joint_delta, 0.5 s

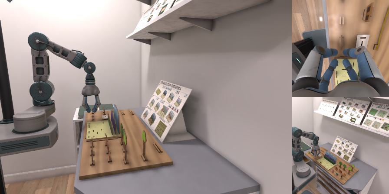R joints -70 76 -5 132 1 54 47, 377 122 95, 0 -1 -100, 59 -81 1, 28, tips 0 -24 157, 24 0 158, 0 23 157, -24 0 157. Torso joints 571. Base. Camera 200 -1030 410, 42 88 -20, 90 -43 1

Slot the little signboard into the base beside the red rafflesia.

R486463558508489431560499t500500500i500500500m500500500r500500500 B500500500
